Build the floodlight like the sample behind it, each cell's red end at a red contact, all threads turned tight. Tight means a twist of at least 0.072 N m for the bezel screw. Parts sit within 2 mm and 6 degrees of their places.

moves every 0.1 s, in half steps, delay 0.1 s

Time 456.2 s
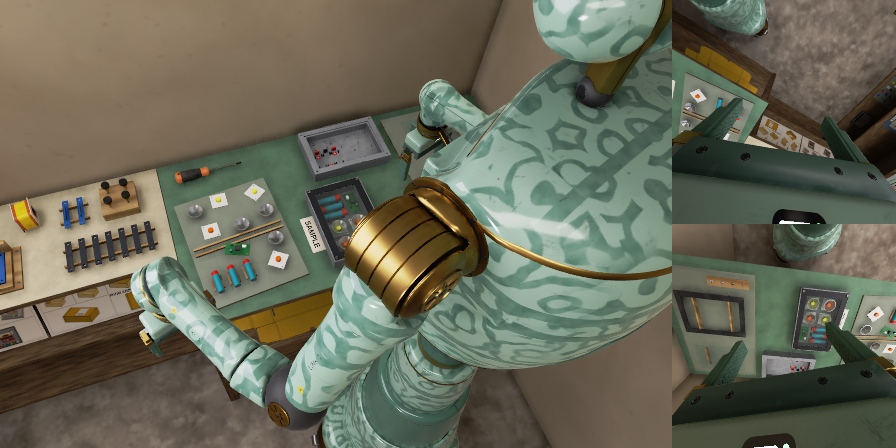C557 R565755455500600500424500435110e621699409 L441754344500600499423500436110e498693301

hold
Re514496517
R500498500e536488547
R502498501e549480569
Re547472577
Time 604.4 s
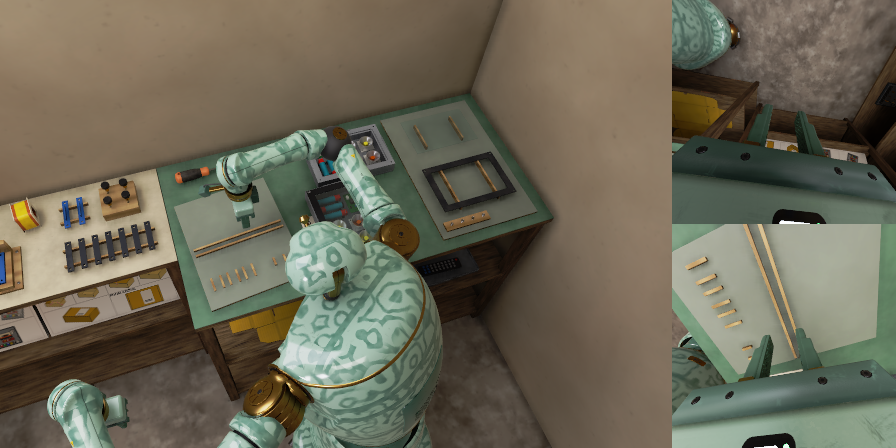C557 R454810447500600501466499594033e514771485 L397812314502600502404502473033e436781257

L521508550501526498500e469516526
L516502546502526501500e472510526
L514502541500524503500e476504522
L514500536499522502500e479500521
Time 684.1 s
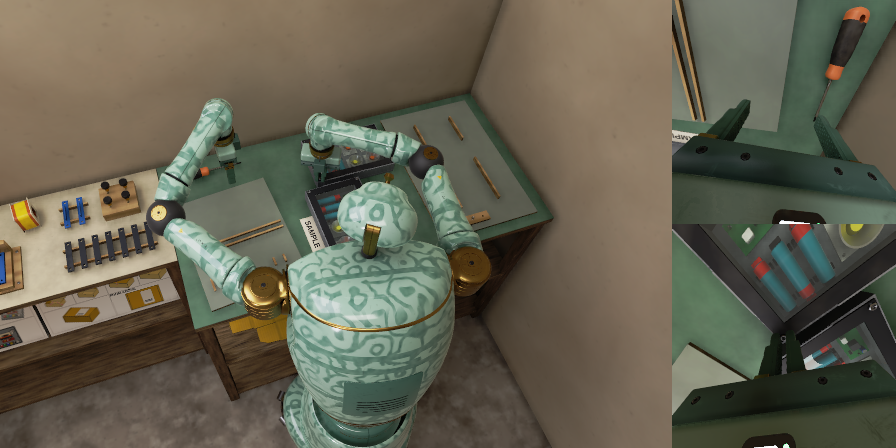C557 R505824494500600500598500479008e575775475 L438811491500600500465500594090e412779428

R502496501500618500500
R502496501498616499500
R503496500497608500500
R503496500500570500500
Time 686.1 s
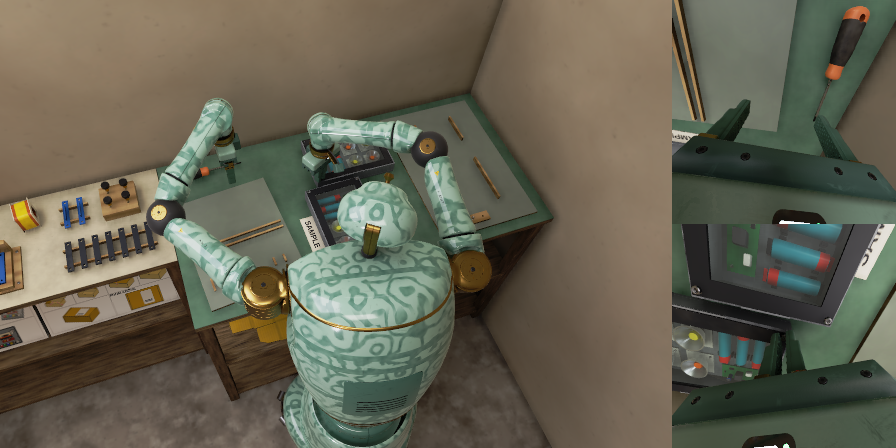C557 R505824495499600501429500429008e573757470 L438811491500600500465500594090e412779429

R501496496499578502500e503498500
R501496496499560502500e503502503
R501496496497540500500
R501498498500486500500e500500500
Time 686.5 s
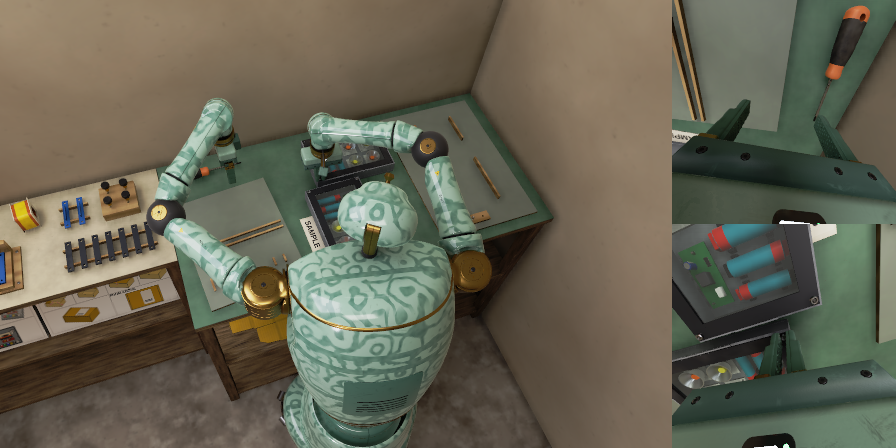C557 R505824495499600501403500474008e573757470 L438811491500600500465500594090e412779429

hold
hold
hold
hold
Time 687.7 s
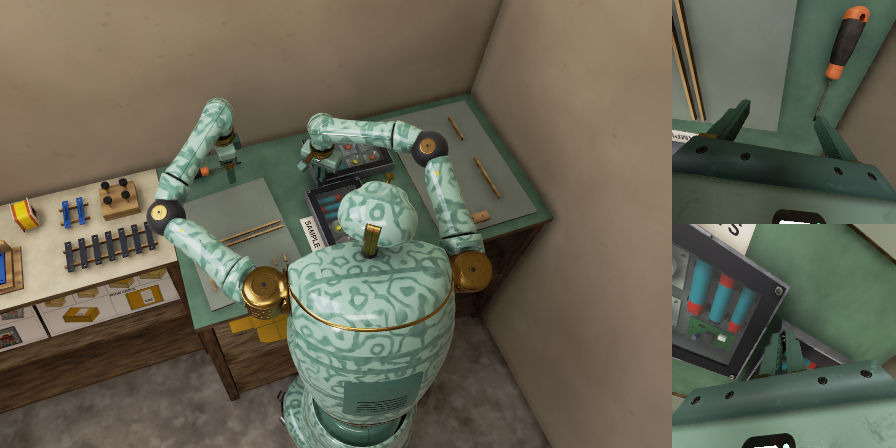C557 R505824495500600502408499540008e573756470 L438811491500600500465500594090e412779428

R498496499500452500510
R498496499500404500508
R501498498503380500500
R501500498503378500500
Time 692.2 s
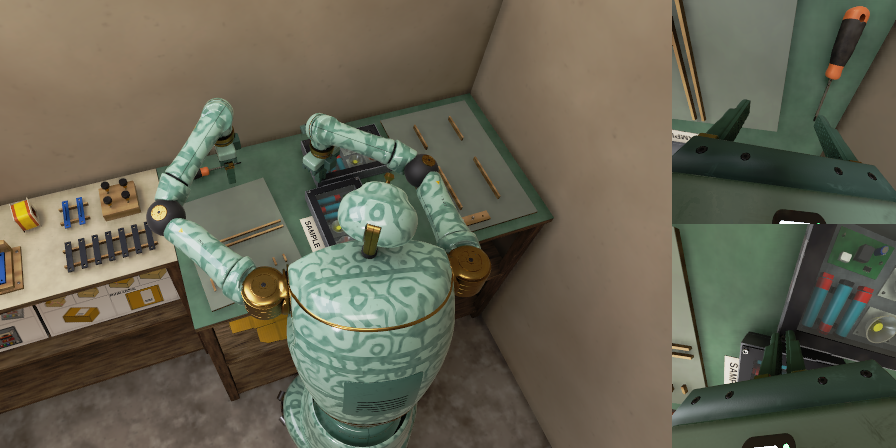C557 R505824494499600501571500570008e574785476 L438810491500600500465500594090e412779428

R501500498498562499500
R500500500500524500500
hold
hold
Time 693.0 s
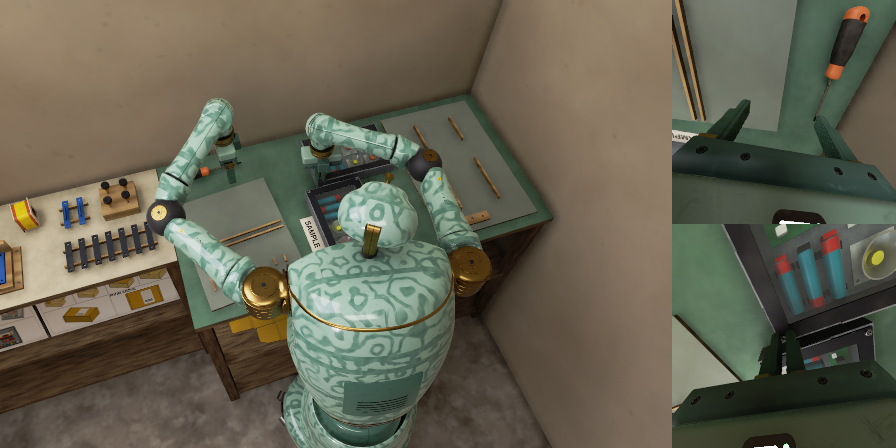C557 R505824494500600501599500515008e575779476 L438811491500600500465500594090e412779428

R500498500500490500500
hold
hold
hold
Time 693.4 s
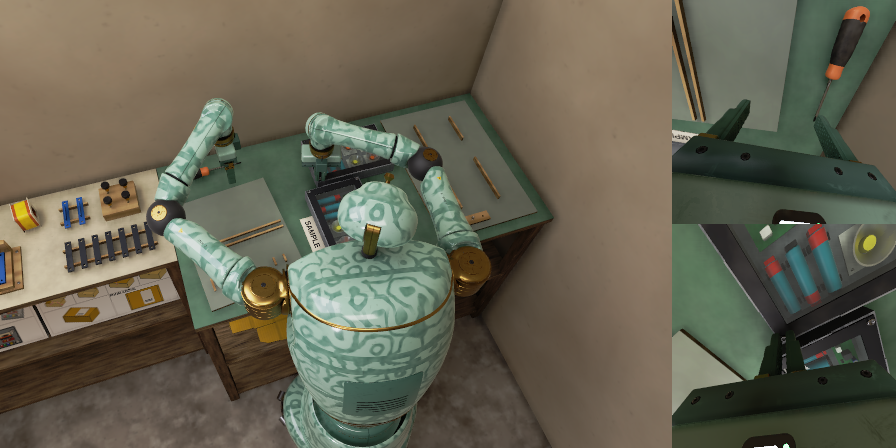C557 R505824495500600500600500508008e575778476 L438811491500600500465500594090e412779428

hold
R501498498500530500500
R501498498500556500510
R501498498500546500500
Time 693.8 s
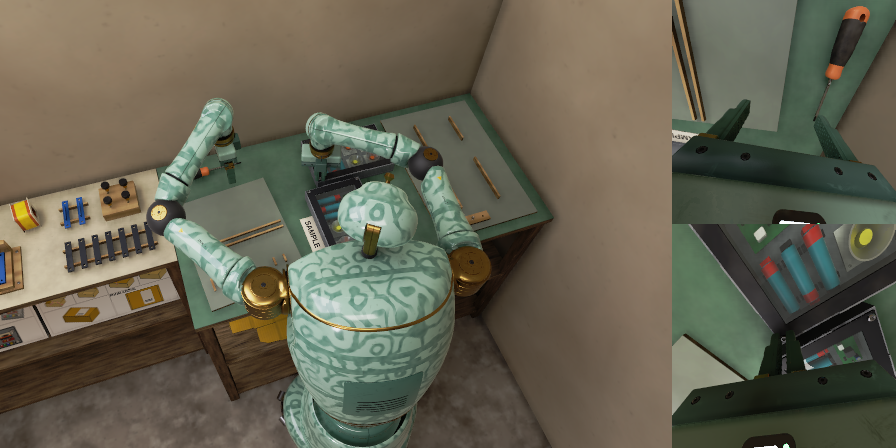C557 R505824494500600501600500495008e575778476 L438811491500600500465500594090e412779428

hold
hold
R501496498
R510482495
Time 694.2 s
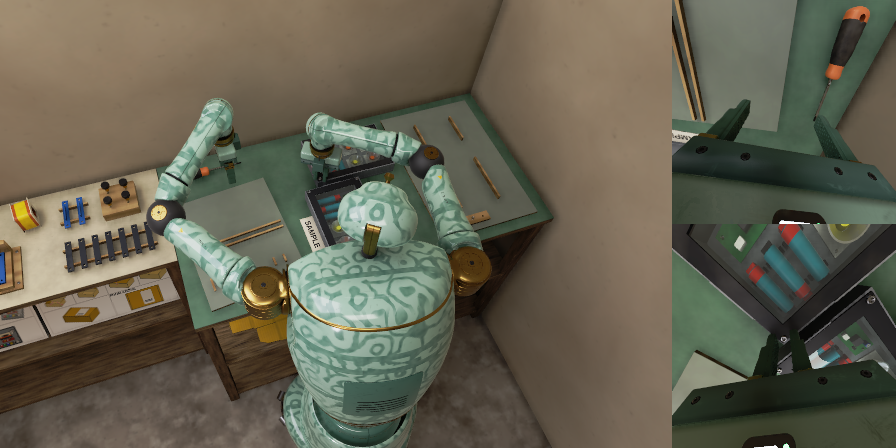C557 R505824494500600501598500481018e575776476 L438811491500600500465500594090e412779428

R525470492500498500500
R558470484500494500500
R592480476500490500500
R617488469500488500500
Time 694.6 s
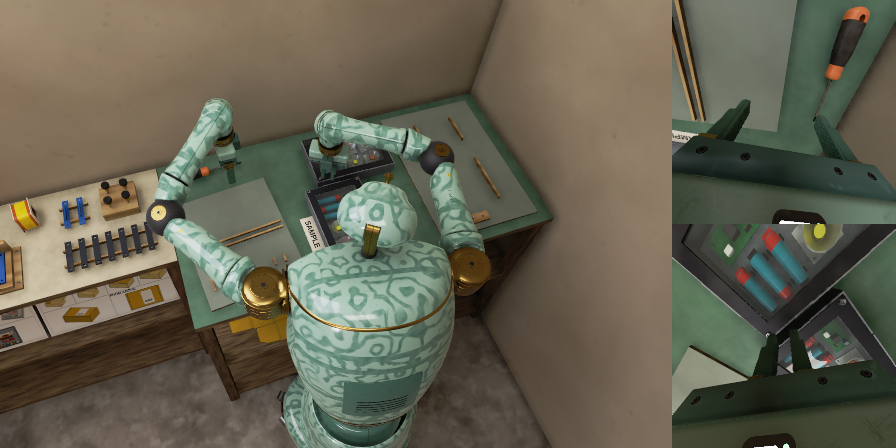C557 R513819492500600501599501484018e582773476 L438811491500600500465500594090e412779428

R629494466498486499500
R635498463498486499500
R638500463498486499500
R636500464497488497500
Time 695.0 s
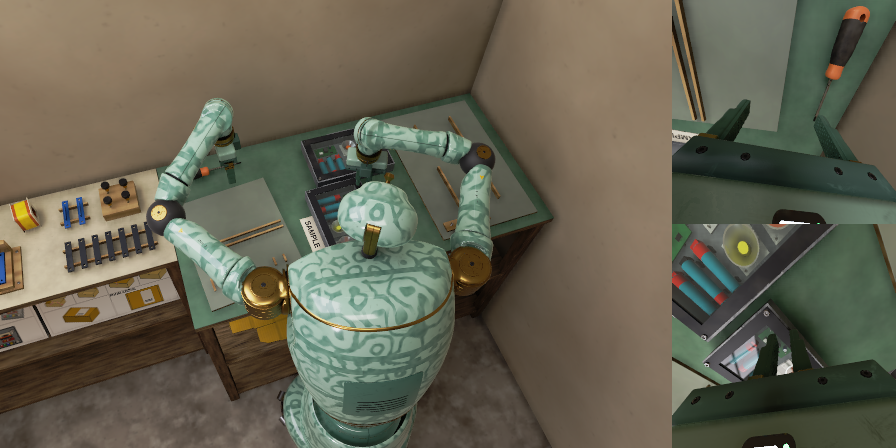C557 R540818486499600502600501493018e609772476 L438811491500600500465500594090e412779428

R635500463497486497500
R635500463500486497500
R638500463500486497500
R636500464497486497500
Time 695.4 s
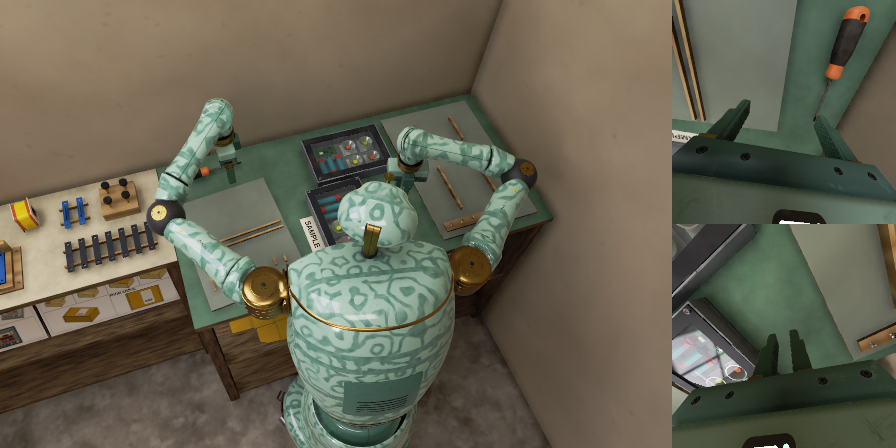C557 R568818480500600502600500502018e636775466 L438811491500600500465500594090e412779428

R635500463497486497500
R635500463498486499500
R635502463500488497500
R625512468500488497500
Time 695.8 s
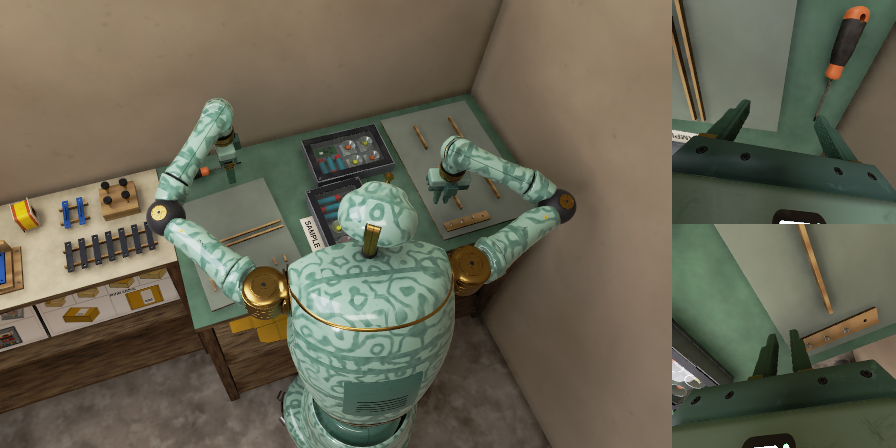C557 R596818473500600501599500512018e658779445 L438811491500600500465500594090e412779428

R610522471498488499500
R583526477498492499500
R558522484500494497500
R531514492
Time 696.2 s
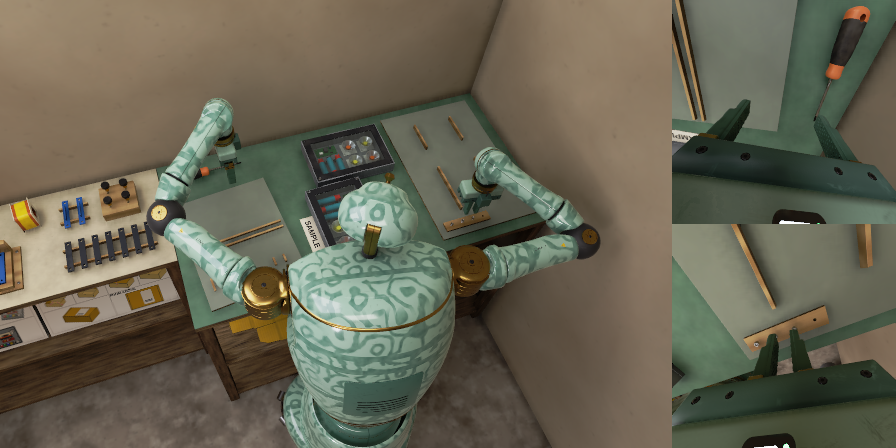C557 R617823468500600500598500519018e669783422 L438810491500600500465500594090e412779428

hold
hold
hold
R502516501
R503532503
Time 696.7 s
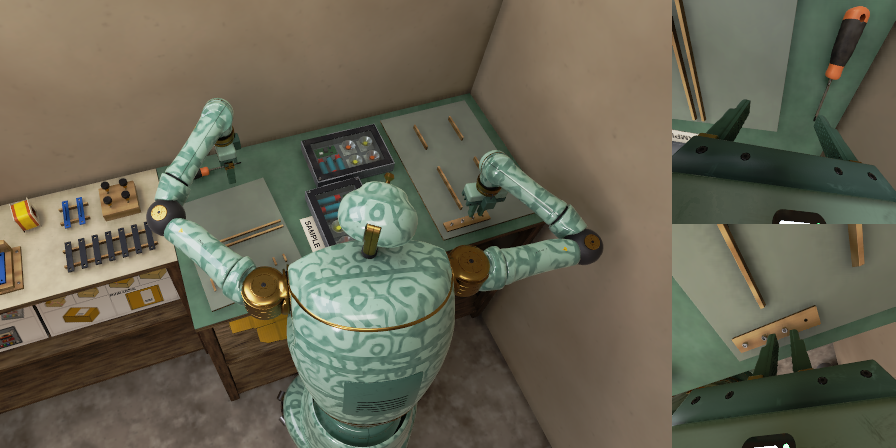C557 R619824467501600500598499520018e670783418 L438811491500600500465500594090e412779428

R503532500502502501500
R501520498
R500510497
hold
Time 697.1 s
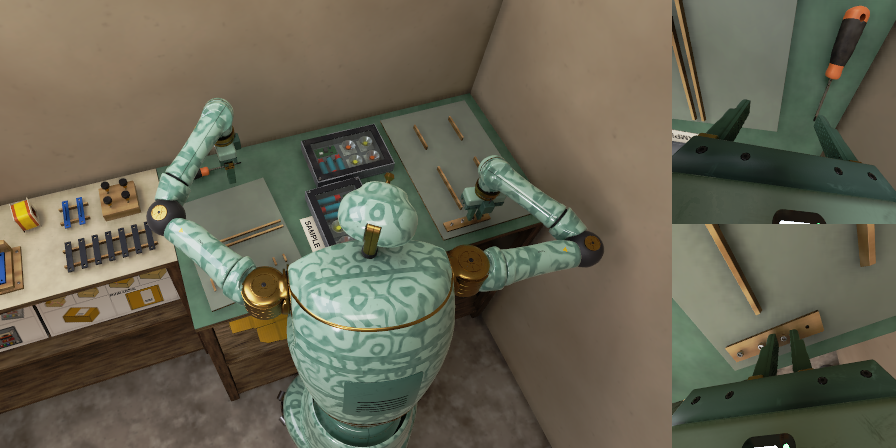C557 R619830468501600501598499519018e671784417 L438811491500600500465500594090e412779428

hold
R500498500
R500498500500500500482
hold
hold
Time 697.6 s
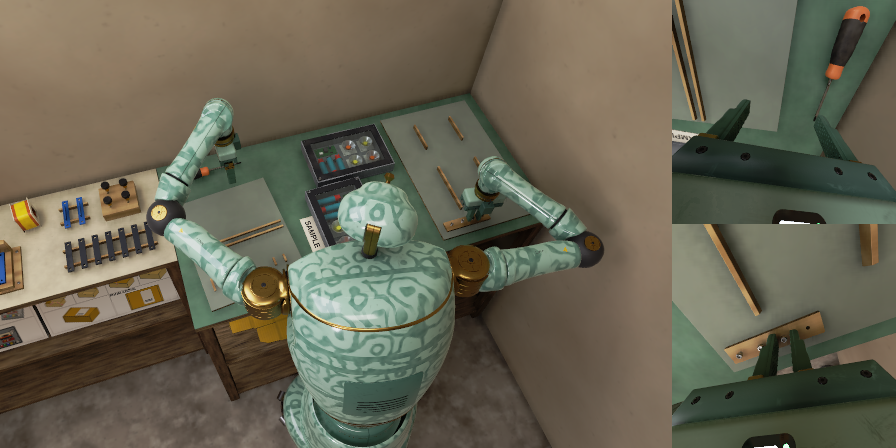C557 R619830468501600501598499519018e671784417 L438811491500600500465500594090e412779428

hold
hold
hold
R498474499500498500500
R495450503500496500500
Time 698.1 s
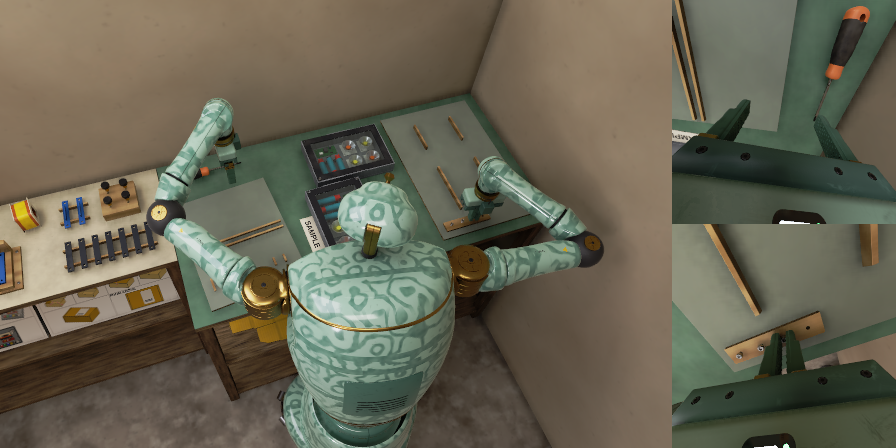C557 R619830468501600501598499519008e671784417 L438811491500600500465500594090e412779428

R476438519500486500500
R452442538498472499500
R428456559498456499500
R412470572500446500500e446484617
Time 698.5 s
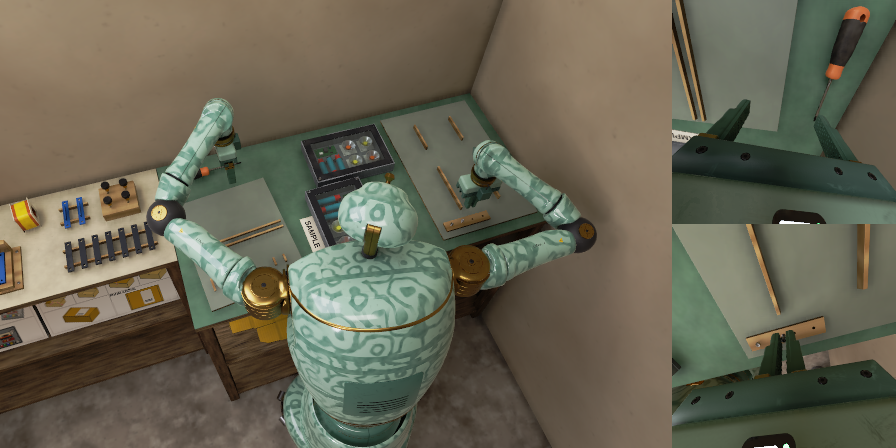C557 R612818473501600500594499533008e668783426 L438810491500600500465500594090e412779428

R404484578502442501500
R402494580502440501500
R401500581502440501500
R401500581502440501500
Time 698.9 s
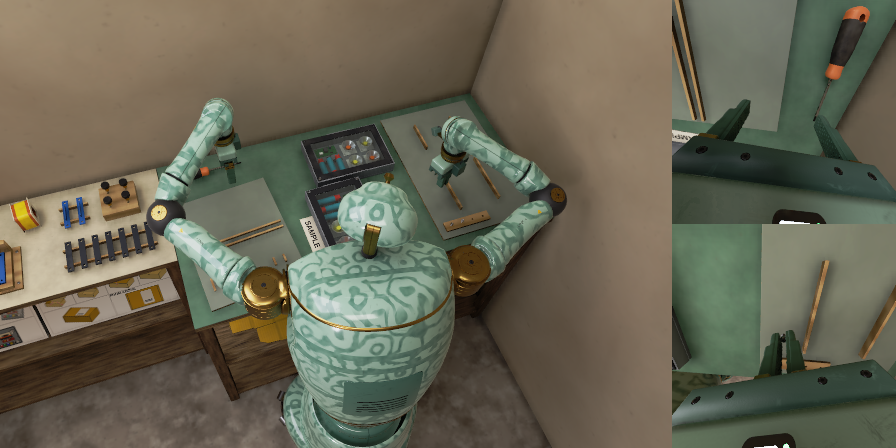C557 R592815489501600500572499569008e654780451 L438810491500600500465500594090e412779429

R401502581502440501500
R404504578502442501500e399508569
R412512572502448501500e403512554
R422518563502454501500
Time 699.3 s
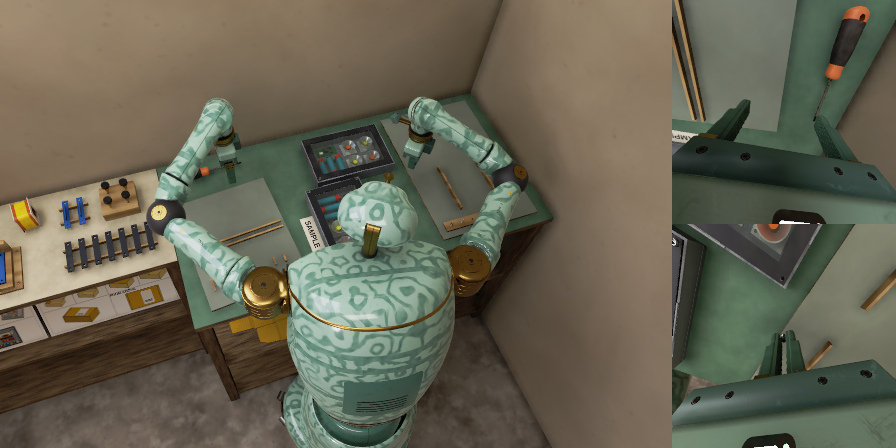C557 R571816506501600499537501593008e633782468 L438811491500600500465500594090e412779428

R443522548502464501500
R461518533503474500500
R481510516504486501500
R495504506
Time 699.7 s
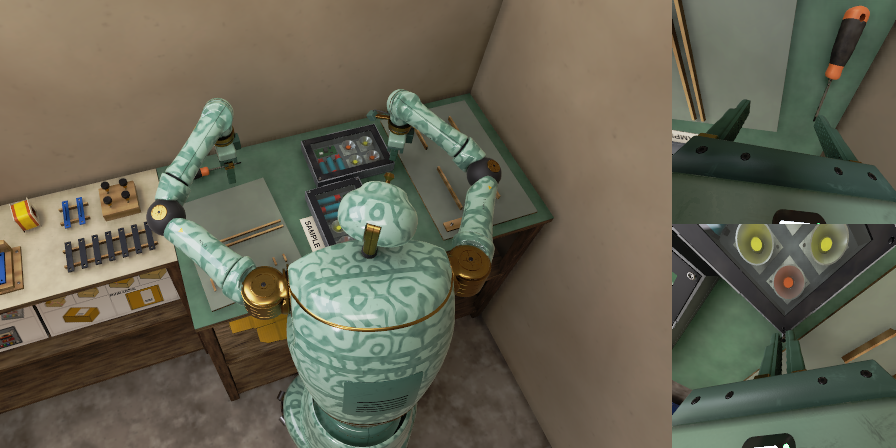C557 R560819514501600499514500599008e617786475 L438811491500600500465500594090e412779428

hold
hold
R501500498
R501502496
R501506496
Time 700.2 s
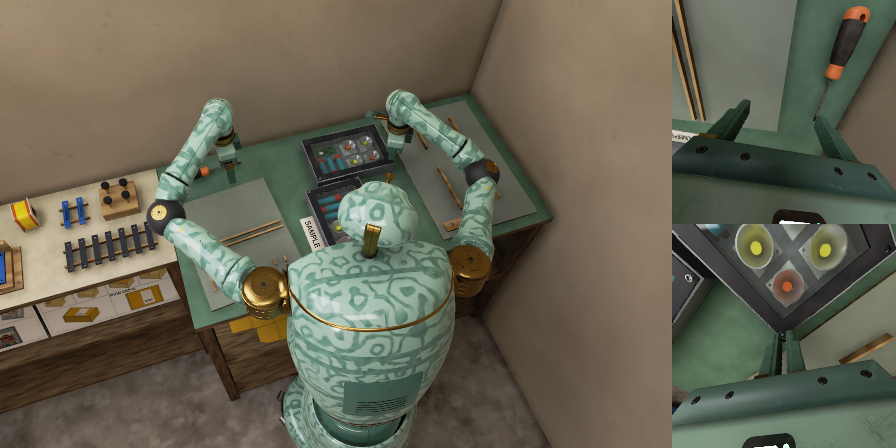C557 R559820515501600501514499599008e616787475 L438811491500600500465500594090e412779428

R501508496
R500506497
R500504500
hold
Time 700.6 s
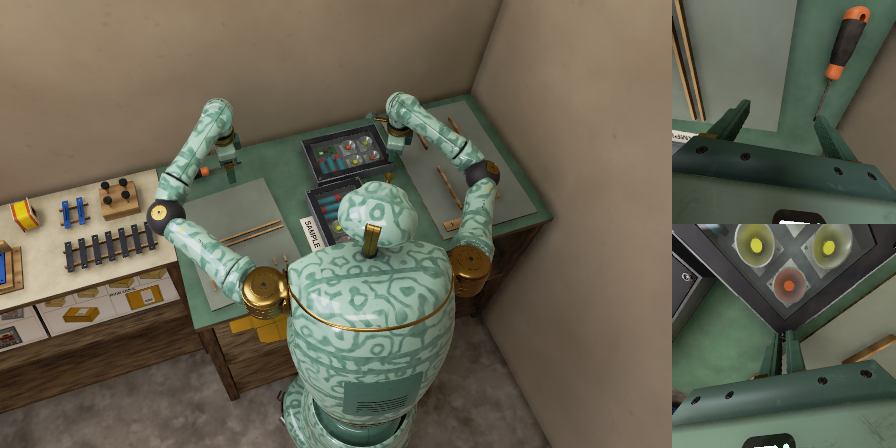C557 R560821514501600500514499599008e617788475 L438811491500600500465500594090e412779428

R502500501
R502498501
hold
R501500498
R501504498
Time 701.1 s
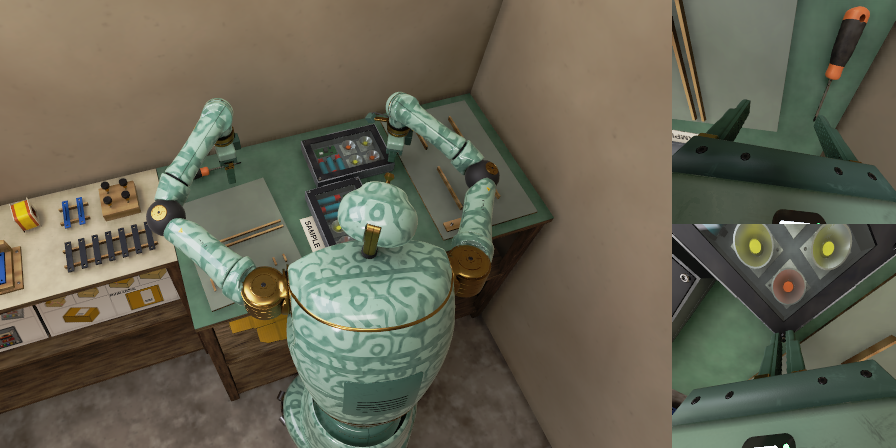C557 R559822515501600500514500599008e616789475 L438811491500600500465500594090e412779428

R501510498
R501512498
R501512498
hold
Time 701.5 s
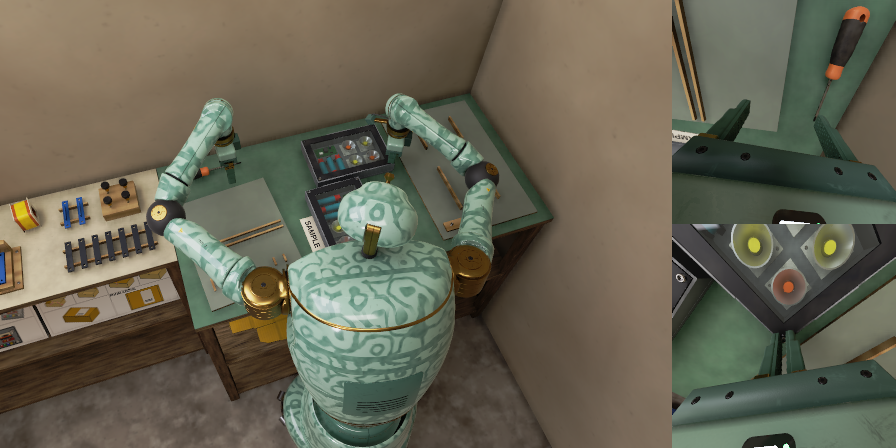C557 R559824515501600500514499599008e617790475 L438811491500600500465500594090e412779428

R501504498
hold
hold
R501504498500548500500
R501504498499594502500
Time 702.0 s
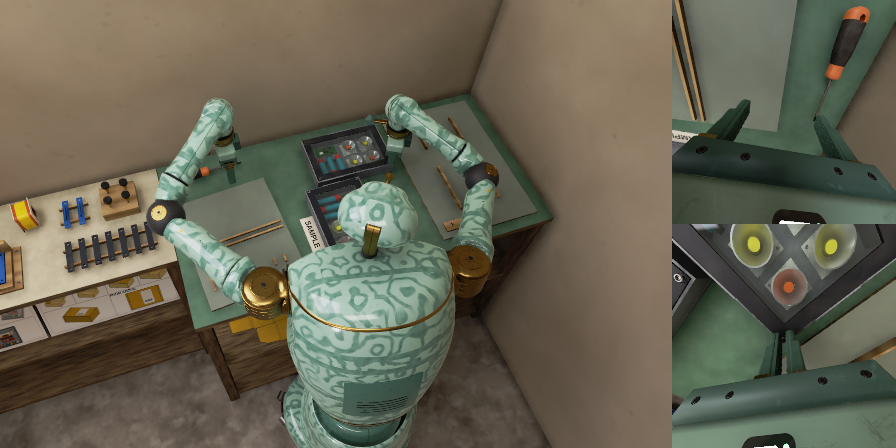C557 R559824515501600501514499599008e617791475 L438811491500600500465500594090e412779428

R501504498499616502500
R501504498498616499500
R501504498498618499500
R501502498498618499500
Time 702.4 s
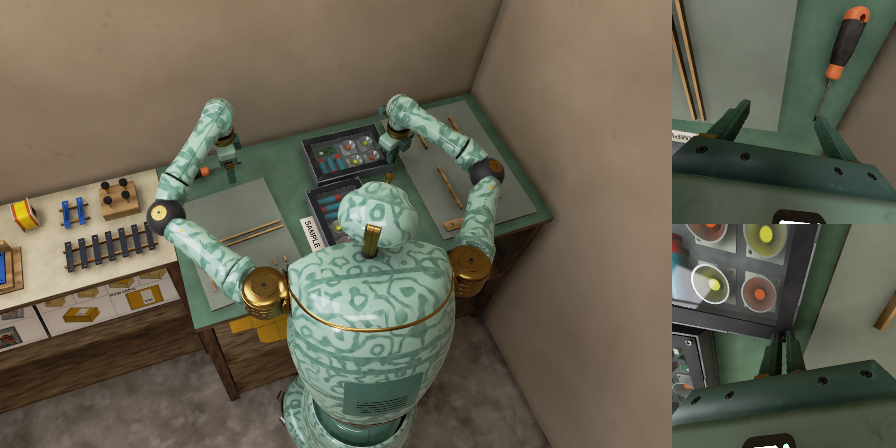C557 R560824515500600501577500564008e619784474 L438811491500600500465500594090e412779428

R501502498500618500500
R500502500500618500500
R500502500498618499500
R500502500497618500500
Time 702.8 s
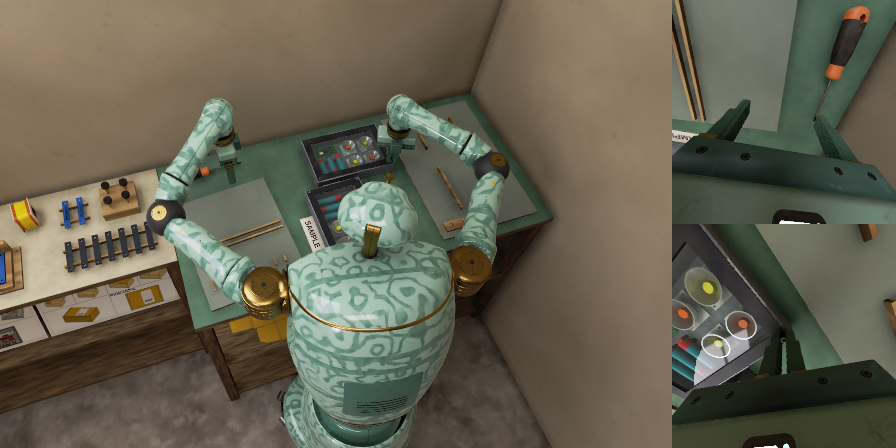C557 R560824515500600501599500485008e620777474 L438811491500600500465500594090e412779428

R500502500499616502500
R498500499500616500500
R498500499500616500500
R498500499500616500500
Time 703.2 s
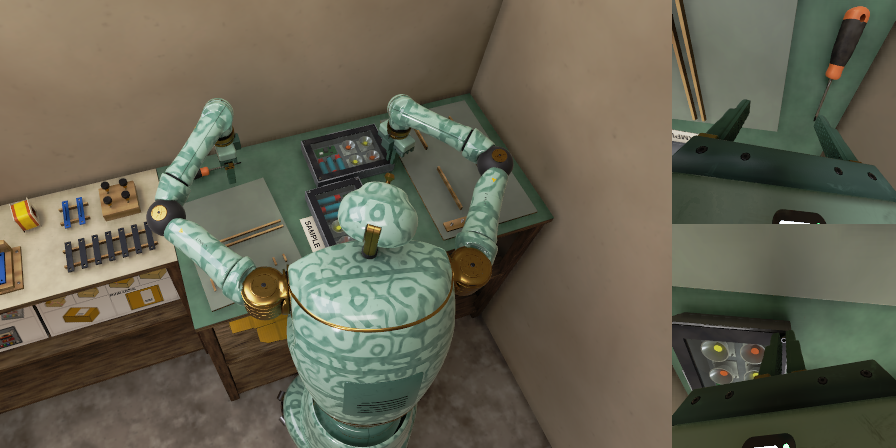C557 R560824515500600501554500416008e620771473 L438810491500600500465500594090e412779428

R498500499500616500500
R498500499499618502500
R497498500499616502500e488460492
R497498500499616502500
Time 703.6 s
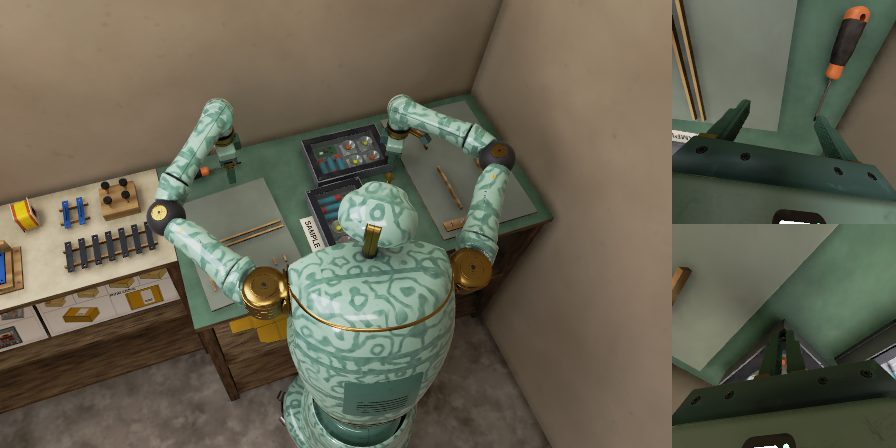C557 R560824514501600501473501404008e619764471 L438810491500600500465500594090e412779428

R497498500499616502500
R497498500499618502500
R497498500500616500500e488478495
R497498500500616500500e496496499
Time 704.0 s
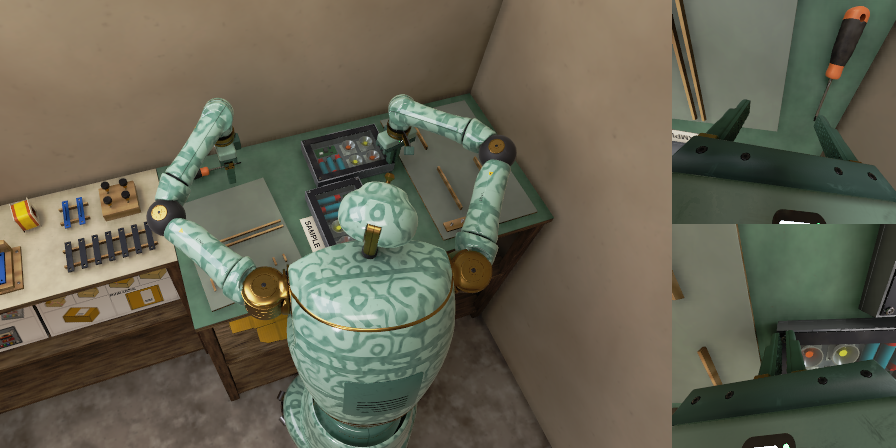C557 R560824514501600500410501456008e616757470 L438810491500600500465500594090e412779428

R497498500499616502500e500498500
R497496500500616503500e500498500
R497496500500616500500e500498500
R497496500500608500500e502502501
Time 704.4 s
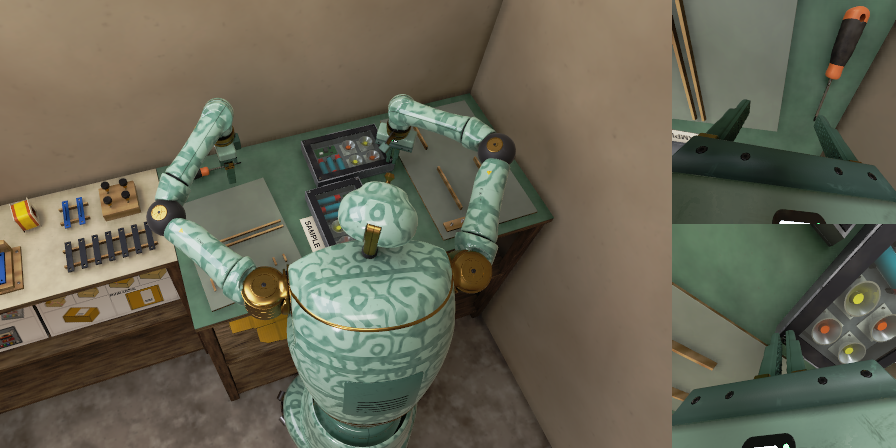C557 R560824514501600500407501538008e615755469 L438810491500600500465500594090e412779428

R497496500502568501500
R497496500502528501500
hold
hold
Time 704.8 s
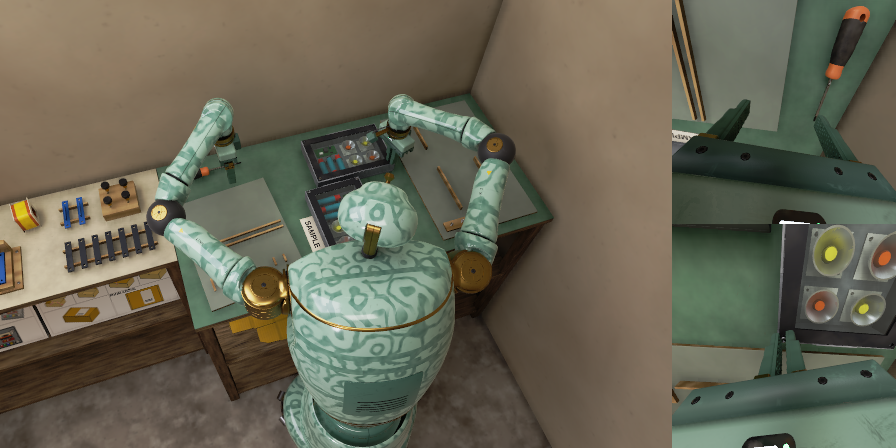C557 R560824514501600500439501579008e615755469 L438810491500600500465500594090e412779428

R500498500500500500500
hold
hold
hold
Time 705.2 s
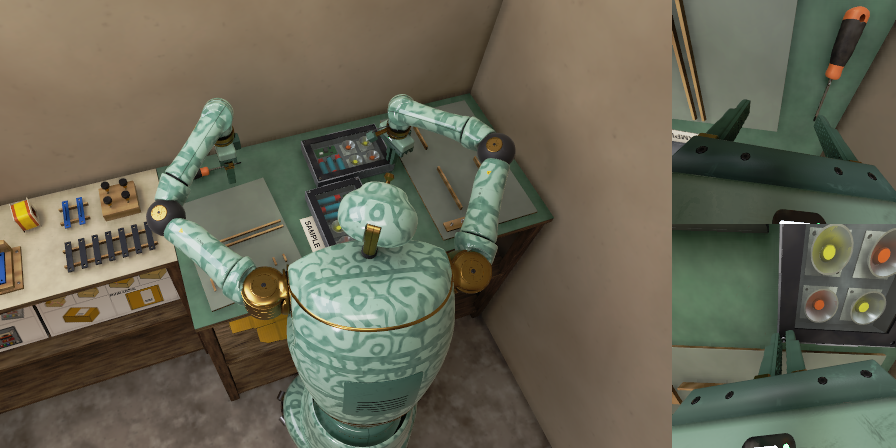C557 R560824514501600500440501580008e615755469 L438810491500600500465500594090e412779428

R500498500500500500500
hold
hold
hold
R500498500502490501510
